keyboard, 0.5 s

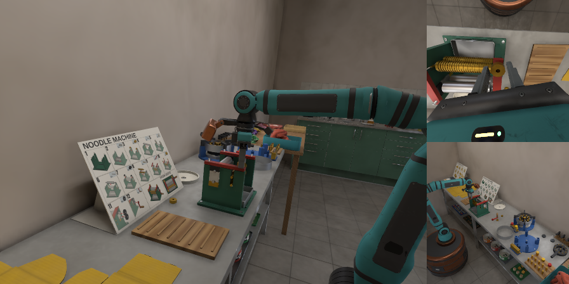R 125 259 869, 0 100 0, -10 0 -100, 37. Base. Camera 455, 2 21 98, 100 -8 0

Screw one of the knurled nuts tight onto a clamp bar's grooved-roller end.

> s1 q34 x17
